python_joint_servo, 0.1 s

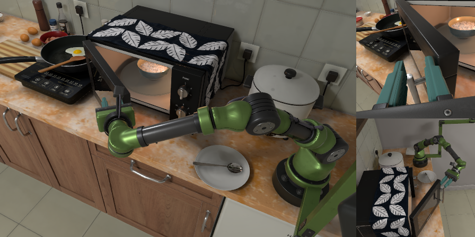R joints -47 52 -16 59 -92 84 -98, 589 212 246, 71 -65 -26, -67 -74 0, 28. Camera 149 651 768, 32 -65 -69, -87 -49 6
arm.servo_j([-0.820, 0.914, -0.272, 1.038, -1.603, 1.473, -1.707])
arm.gripper.move(0.028)

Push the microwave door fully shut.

arm.servo_j([-0.811, 0.922, -0.325, 1.036, -1.576, 1.604, -1.743])
